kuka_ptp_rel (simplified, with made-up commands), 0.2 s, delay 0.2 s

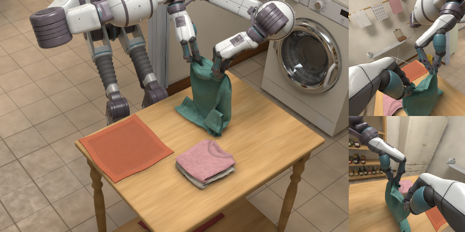R joints 142 34 -83 127 -112 100 -55, 645 20 1055, 18 29 -94, 87 -48 2, 0, tips 20 52 153, 30 63 155, 4 59 153. L joints 117 32 -54 83 112 -90 -31, 759 52 1059, -17 -12 -98, -3 99 -12, 0, tips 22 -47 154, 30 -65 156, 4 -59 153. Torso joints 282. Base. Camera 1913 -742 2073, -66 36 -66, 45 89 3

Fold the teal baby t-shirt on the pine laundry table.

R: PTP_REL {A1 -0.50, A2 -2.76, A3 -0.94, A4 -0.44, A5 -1.01, A6 1.16, A7 2.22}
L: PTP_REL {A1 -1.52, A2 1.79, A3 0.75, A4 1.25, A5 0.27, A6 -0.08, A7 -1.19}
